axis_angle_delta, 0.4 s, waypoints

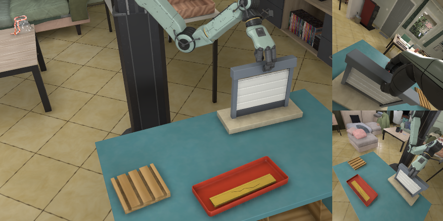R 450 542 1074, 9 1 -100, 97 24 9, 32, tips 20 30 148, 31 81 149, 8 80 150, -13 52 68. Camera 1800 155 1900, -80 -2 -61, 3 100 -7

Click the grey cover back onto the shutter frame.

position: 0.1 0.0 -0.6; rotation: -0.18 0.98 0.01 4.8; gripper: 1.7; thumb: 0.2 2.8 -0.9; index: -0.2 -1.3 -0.4; middle: -0.1 -1.4 -0.5; ring: 0.0 0.0 0.0
